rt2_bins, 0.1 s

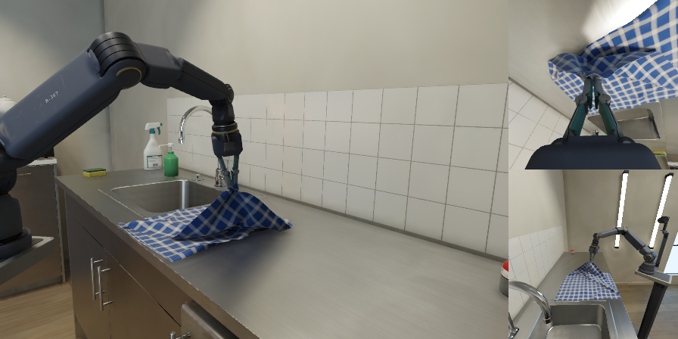R 506 323 1063, 9 20 -98, -95 -26 -15, 2. Camera 641 -544 1247, -9 98 -17, 100 9 2

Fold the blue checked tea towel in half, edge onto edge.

0 122 144 134 113 120 129 254
